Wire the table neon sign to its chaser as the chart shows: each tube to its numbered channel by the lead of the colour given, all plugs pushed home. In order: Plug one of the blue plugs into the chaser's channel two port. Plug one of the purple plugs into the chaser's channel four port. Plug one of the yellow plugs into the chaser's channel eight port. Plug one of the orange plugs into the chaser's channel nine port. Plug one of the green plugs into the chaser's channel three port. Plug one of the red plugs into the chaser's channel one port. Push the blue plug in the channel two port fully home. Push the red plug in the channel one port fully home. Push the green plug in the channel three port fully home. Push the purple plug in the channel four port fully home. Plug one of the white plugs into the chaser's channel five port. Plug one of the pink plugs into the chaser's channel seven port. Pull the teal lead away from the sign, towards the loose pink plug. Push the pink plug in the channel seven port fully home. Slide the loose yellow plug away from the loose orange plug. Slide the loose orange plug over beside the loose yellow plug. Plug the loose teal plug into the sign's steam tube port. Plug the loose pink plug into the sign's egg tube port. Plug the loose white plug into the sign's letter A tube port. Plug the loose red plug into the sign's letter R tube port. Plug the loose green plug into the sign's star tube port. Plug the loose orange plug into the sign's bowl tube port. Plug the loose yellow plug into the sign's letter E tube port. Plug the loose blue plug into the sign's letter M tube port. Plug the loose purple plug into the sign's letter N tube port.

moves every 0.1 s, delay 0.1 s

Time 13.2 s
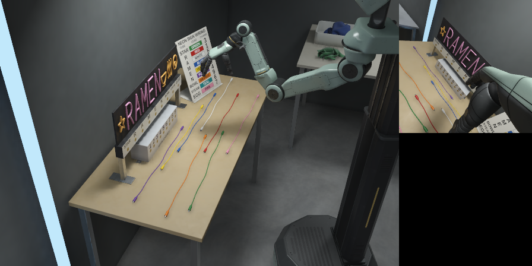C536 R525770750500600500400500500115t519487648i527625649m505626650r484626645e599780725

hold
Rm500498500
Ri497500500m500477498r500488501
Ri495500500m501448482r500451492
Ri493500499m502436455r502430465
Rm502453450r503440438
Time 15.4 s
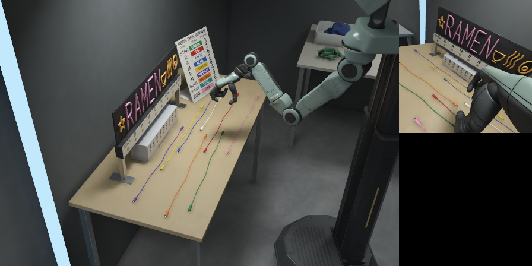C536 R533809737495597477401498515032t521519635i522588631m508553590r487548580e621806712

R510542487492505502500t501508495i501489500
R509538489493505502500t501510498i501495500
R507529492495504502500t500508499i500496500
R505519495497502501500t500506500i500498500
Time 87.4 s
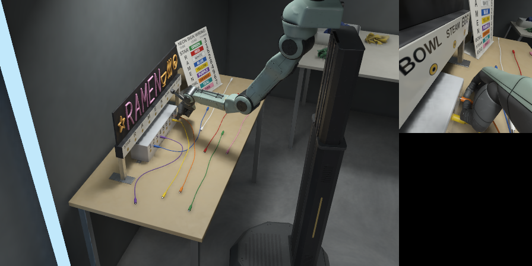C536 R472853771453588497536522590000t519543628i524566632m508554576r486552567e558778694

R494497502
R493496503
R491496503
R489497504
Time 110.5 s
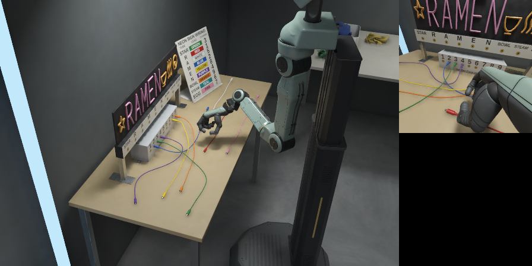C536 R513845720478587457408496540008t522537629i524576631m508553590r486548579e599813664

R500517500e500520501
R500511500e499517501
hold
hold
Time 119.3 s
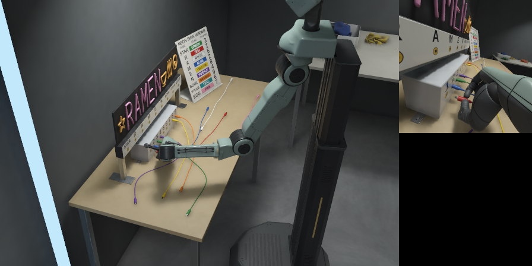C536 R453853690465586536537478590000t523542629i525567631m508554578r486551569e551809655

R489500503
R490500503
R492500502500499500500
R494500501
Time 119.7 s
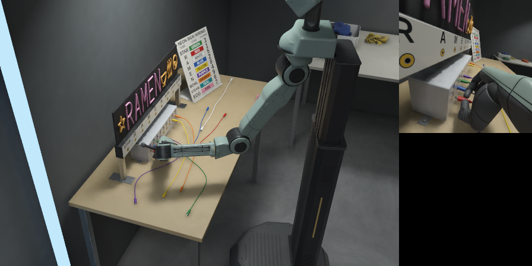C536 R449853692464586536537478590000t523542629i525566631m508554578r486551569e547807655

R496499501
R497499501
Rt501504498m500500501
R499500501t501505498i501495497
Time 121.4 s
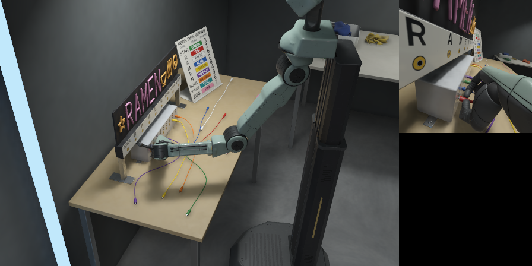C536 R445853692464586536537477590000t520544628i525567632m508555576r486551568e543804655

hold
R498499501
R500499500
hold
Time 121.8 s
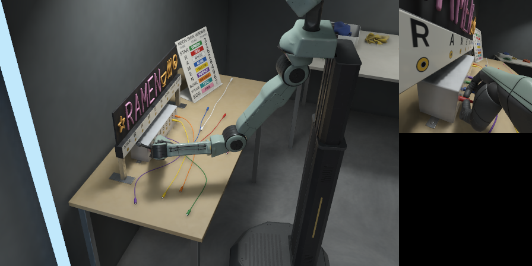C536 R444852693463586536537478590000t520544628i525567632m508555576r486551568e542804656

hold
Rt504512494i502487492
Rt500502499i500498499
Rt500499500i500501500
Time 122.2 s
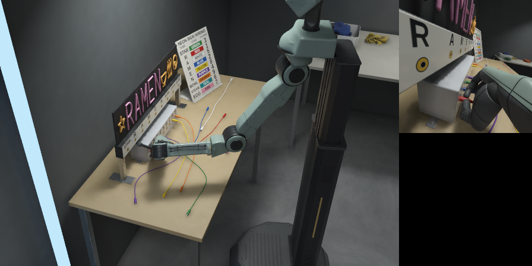C536 R444852693463586536537478590000t520544628i525567632m508555576r486551568e542804656

hold
R500501500t500499500i500501500
Rt500498500i500501500
Rt500495500i500505500
Rt501494500i499508499m500499506r500498505
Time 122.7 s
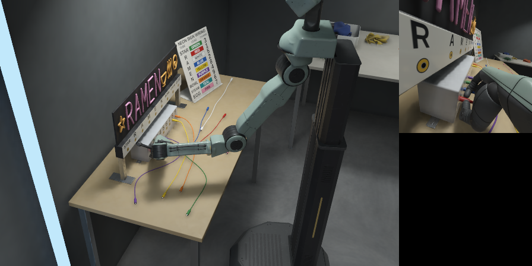C536 R444852693463586536537478590000t520542628i525568632m508555576r486551568e542804656

R500500500t501497500i499506499m500499507r500499506
Rt502500500i500502499m500500507r500499506
Rt501502500i500499500m500500507r500499506
Rm500499506r500499506
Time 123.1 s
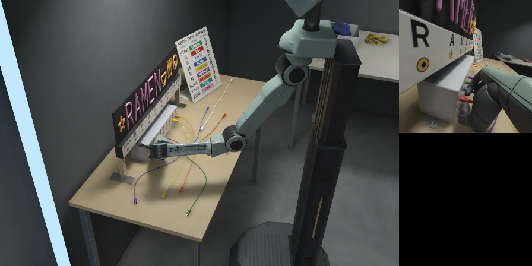C536 R444852693463586536537478590008t521537628i524575631m508554582r486550573e542804656

R500499500m500499505r500499504
R500497500m500500502
R501494500m500500501r500500501
R503491499m500500501
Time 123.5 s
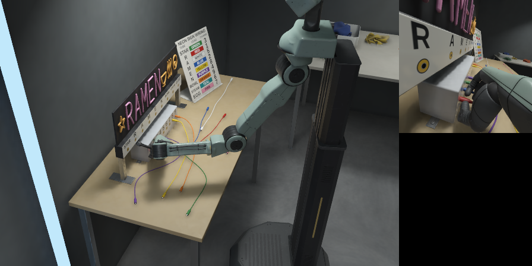C536 R444852693463586536537478590005t522539628i524574631m508553589r486549579e542804655

R505488499
R509486499499500500500
R513486501497500501500
R517487504495500502500
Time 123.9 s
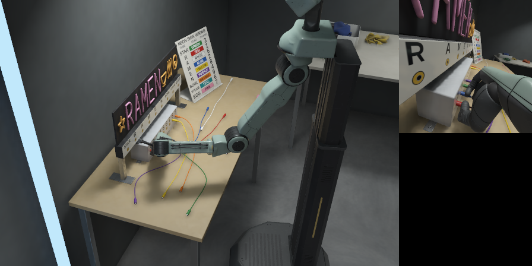C536 R446847692463586535537479591005t522539628i524574631m508553590r486549580e545806656

R517489508493500502500
R514491512491501502500
R511495515490501503500
R506500514491500503500
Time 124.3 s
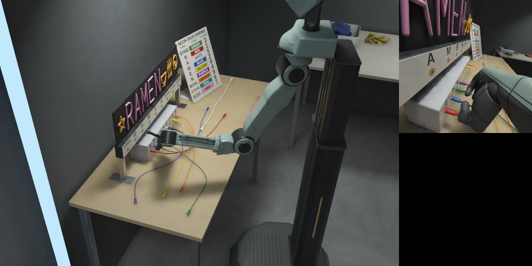C536 R453842695461588526538490592005t522539628i524574631m508553590r486549580e553810659

R502505511493500502500
R499509508496500501500
R497511505498500500500
R496510503
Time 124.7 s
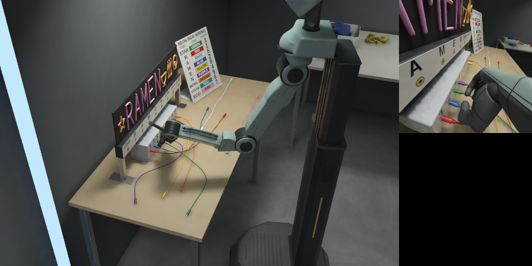C536 R455844700458589516538501593005t522539628i524574631m508553590r486549580e555812663

R497506502
R499502501
hold
hold
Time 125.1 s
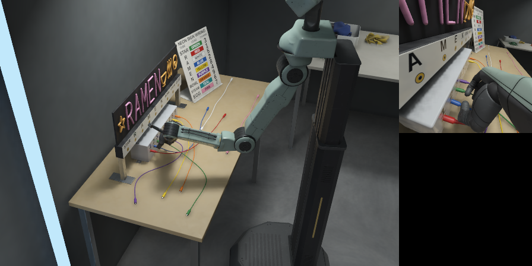C536 R453847701458589516538502593005t522539628i524574631m508553590r486549580e554811663

hold
R498502500
R497503501
R495505501500500501500
R493507501
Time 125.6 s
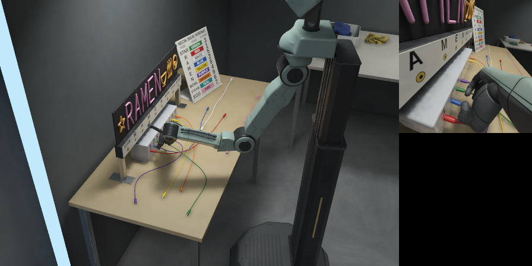C536 R453847701458589516538502593005t522539628i524574631m508553590r486549580e554811663

R494508501
R495508501
R497508501
R498507500
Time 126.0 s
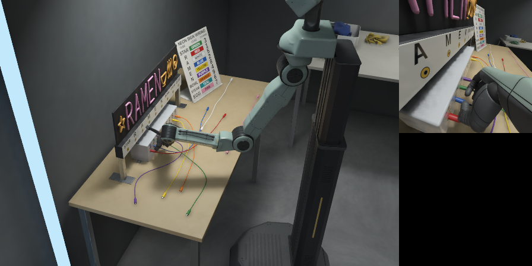C536 R450851701457589516538502593005t522539628i524574631m508553590r486549580e552810663

R499505500
R499504501
hold
Rt501500501
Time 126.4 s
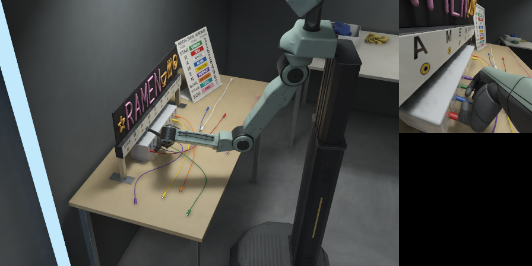C536 R450852701457589516538502592005t522539628i524574631m508553590r486549580e552810663

hold
hold
Rt500503500i500497500
Rt500505499i500495500
hold
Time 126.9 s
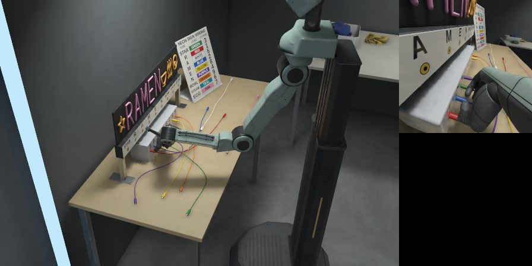C536 R450852701457589516538502593005t522539629i524573631m508553590r486549580e552810663

R499503501t500504500i500495500
Rt501503500i501495500
Rt501498500i501495500
Rt501501499i500498499
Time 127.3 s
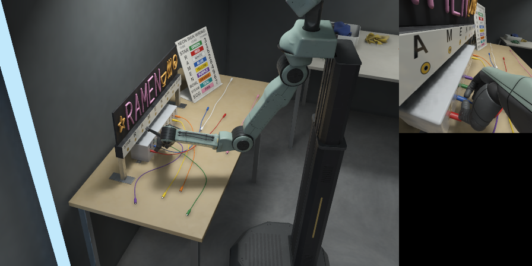C536 R449853701457589515538502593000t521542629i524568631m508553590r486549580e552810663

Rt501504497i500497497m500500497r500500498
R499502499t502508497i501495496m500499496r500500496
Rt502508497
Ri502493496m500500496r500500496
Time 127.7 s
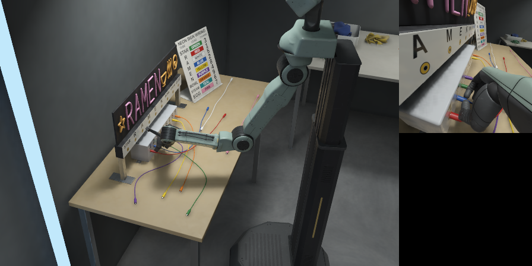C536 R449853702457589515537502593000t521542628i525567631m508553587r486549578e552810663

Ri501492496m500500496r500500497
Rm500500496r500500497
Rm500500496r500501497
hold
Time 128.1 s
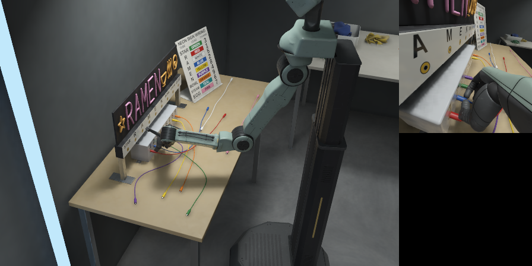C536 R449853701457589515537502593000t522543628i524567631m508552582r486549573e552810663

Rt502512494i503488492m500500497r500501497
R499501500t503519490i504482488m500501497r500501497
R499500501i504481488
R498500501t503520490m500501498r500501498
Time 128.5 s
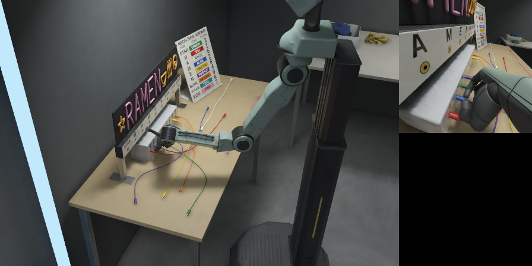C536 R450853701457589515538502593000t522543628i526567631m508552578r486550570e552810663

R498500502i504481487
R497500502m500501499r500501499
R495500503
R494500503
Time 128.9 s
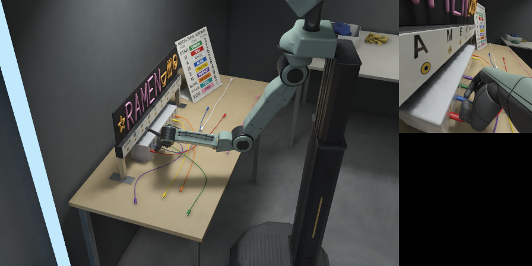C536 R449853702457589515538502593000t521543629i524567632m508554576r486551568e552810663

hold
hold
hold
R497500502
hold
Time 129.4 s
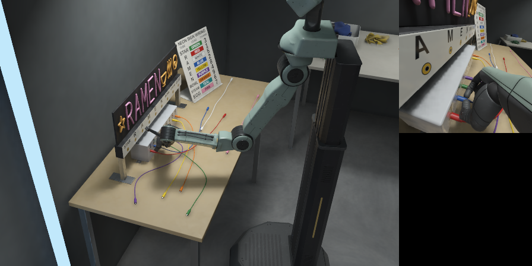C536 R449853702457589515537502593000t521544629i524567632m508554576r486552568e551810664

hold
Rt503514492i503485490
Rt501505498i501494497
R497500502t500499500i499500500
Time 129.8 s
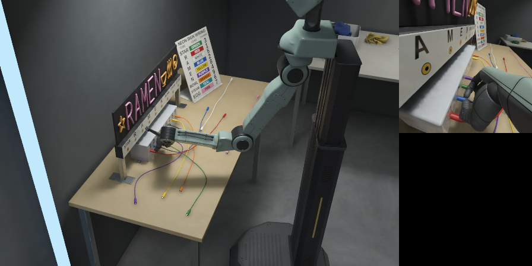C536 R449853702457589515537502593000t521543628i526567632m508554576r486552568e551810664

Ri498501500
R498501500t501499500
Rt501499500i500502500
Rt501496500i500504500
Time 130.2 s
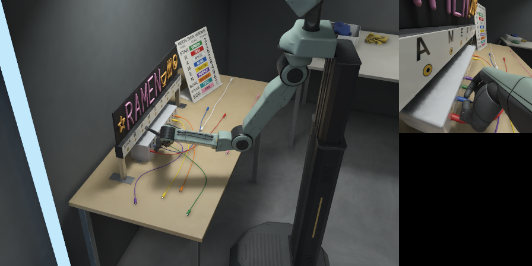C536 R449852702457589515538502593000t520543628i524568632m508554576r486552568e551809664

Rt501494500i499506500
Rt501493500i499507500
Rt500494501
Ri499505501
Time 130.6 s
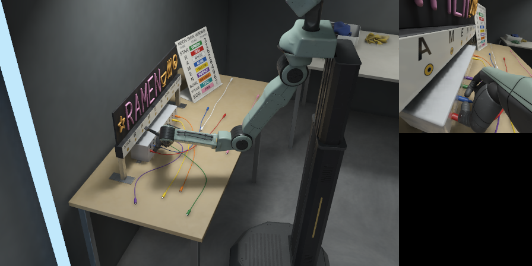C536 R448852702457589515538502593007t521537628i524572630m508554576r486552568e551809664

hold
R501502502
Rt499500500i499503502
hold
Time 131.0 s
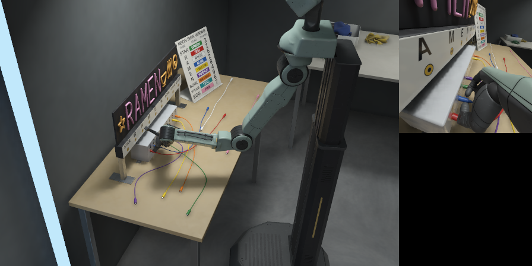C536 R448852702457589516538502593009t521535629i524573630m508554576r486552568e551809663

Rt499501500
Rt500499500i499507501m500499503r500499503
R501501501m500498508r500498507
R501499501t501498501m500498509r500497508
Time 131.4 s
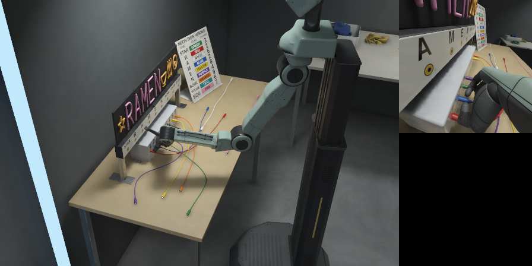C536 R448852702457589516538502593009t521535628i524575631m508553578r486551569e551809663

R501496501t501500501m500499508r500498508
R501493500t501501500m500500506
R501490496502500500500t501503499i500499499r500500503
R501489491504500499500i501496499
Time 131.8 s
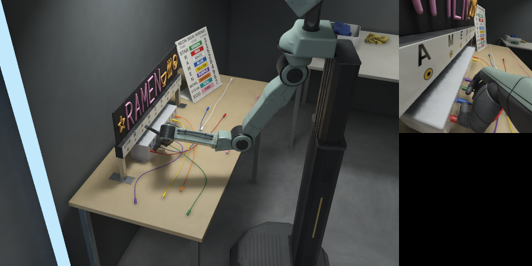C536 R449850702457589516538501593012t522535629i523580632m508552588r486548578e551809664

R501492486507500497500r500500501
R501495483510500496500
R500499482511500496500
R499501483510500496500
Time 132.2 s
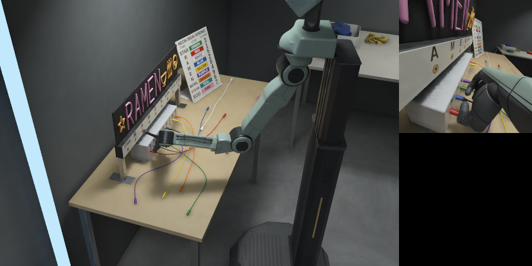C536 R450847696461588527537488592008t522537628i524576631m508552589r486548579e550809660

R499501487507500497500
R499501492505500498500
R500501497
hold
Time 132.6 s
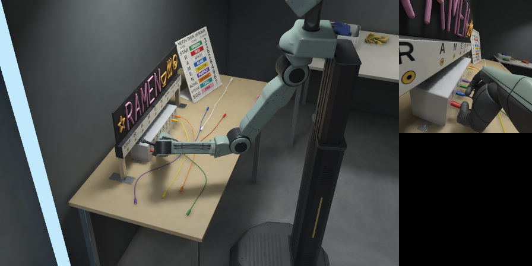C536 R449847691465586536537477590008t522537628i524576631m508552589r486548579e547807656

hold
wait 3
R500500501
hold
R501500501
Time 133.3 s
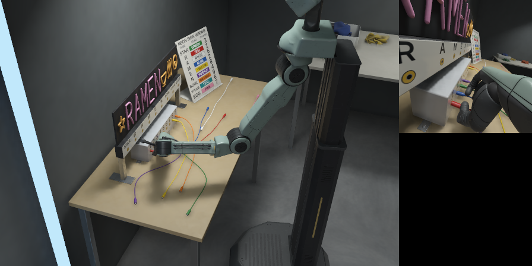C536 R449847692465586536537478590008t522537628i524576631m508552589r486548579e547807656

hold
R500500500
R498501500
R496503501
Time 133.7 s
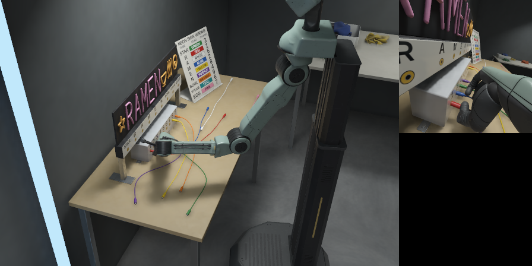C536 R449847692464586536537478590008t522537628i524576631m508552589r486548579e547807656

R494506501
R493508501
R495509501
R497509500
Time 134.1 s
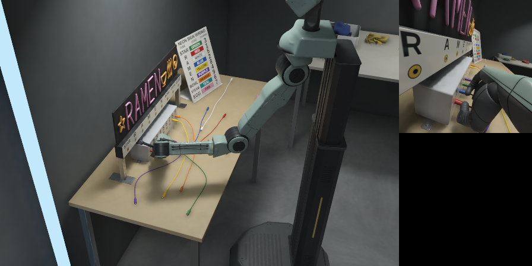C536 R447850692465586536537477590008t522537628i524576631m508552589r486548579e545805656

R498506500
R499503499
R500502500
hold
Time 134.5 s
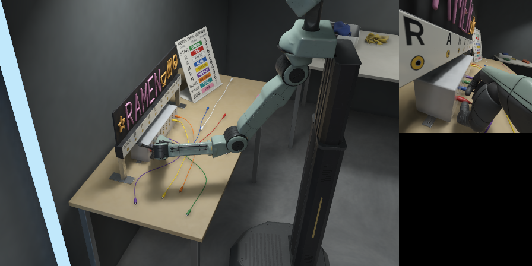C536 R446853692465586536537478590008t522537628i524576631m508552589r486548579e544805655

R500500500
hold
Rt500499501i500498500
Rt500502501i500495500
Ri500495500
Rt500504500i501494500
